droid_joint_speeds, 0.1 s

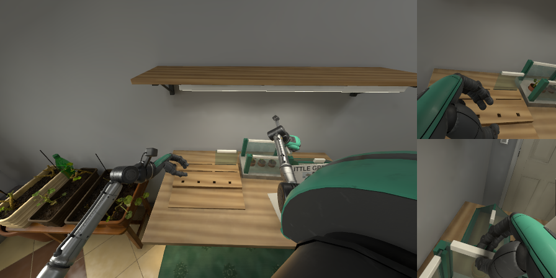R joints 23 29 35 63 -37 -71 99, 374 -764 192, 29 -39 -87, -62 -77 14, 8, tips 15 33 125, 24 56 126, 7 56 125, -10 42 58, -22 41 52. L joints 36 10 -48 87 58 -50 35, 458 -166 263, -32 -69 -65, -91 42 0, 30, tips 15 -24 124, 24 -69 125, 6 -69 125, -10 -40 66, -22 -39 60. Torso joints 439. Base. Head -31 36. Camera 76 -46 695, 69 -42 -58, -52 -85 0

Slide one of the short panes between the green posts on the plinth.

[0.03, -0.01, -0.03, -0.18, -0.06, 0.11, 0.13, 1.00, 0.000, 0.000, 0.000, 0.000, 0.000, 0.000, 0.000, 0.000, 0.000, 0.000, 0.000, 0.000, 0.000, 0.000, 0.000, 0.00, 0.00, 0.00, 0.00, 0.00, 0.00, 0.00, 0.69, 0.000, 0.000, 0.000, 0.000, 0.000, 0.000, 0.000, 0.000, 0.000, 0.000, 0.000, 0.000, 0.000, 0.000, 0.000, 0.000, 0.000, 0.000, 0.00, 0.00, 0.00]
